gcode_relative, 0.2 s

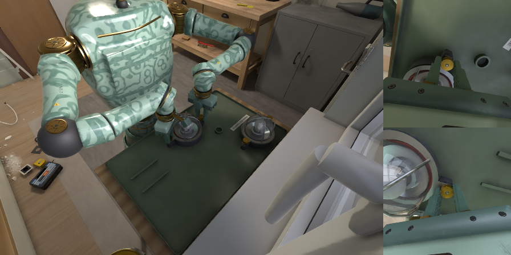R 365 -83 58, 0 0 -100, 47 -88 0, 24. L 374 97 58, 0 0 -100, 98 21 0, 25. Base. Camera 758 -354 649, -47 47 -75, 71 70 0

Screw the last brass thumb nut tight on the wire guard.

T1 G91 G1 X0.0 Y0.0 Z0.0 A0.0 B0.0 C0.0 S12.1
T2 G91 G1 X0.0 Y0.0 Z0.0 A0.1 B0.0 C-1.3 S12.5
